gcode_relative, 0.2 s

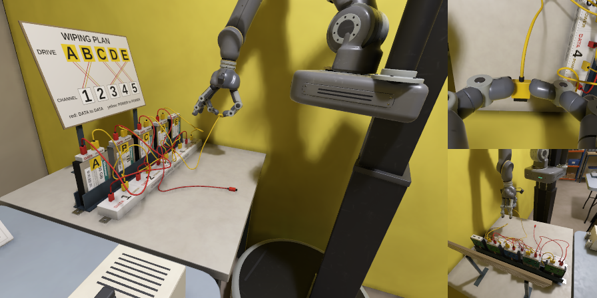R 459 51 234, 4 9 -100, 93 37 7, 16, tips 0 -21 159, 30 95 176, 0 18 160, -30 95 176. Base. Camera -53 755 454, 52 -76 -39, -80 -59 8

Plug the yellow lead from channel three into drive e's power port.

G91 G1 X24.5 Y-11.8 Z15.6 A1.2 B0.1 C15.1 S1.1
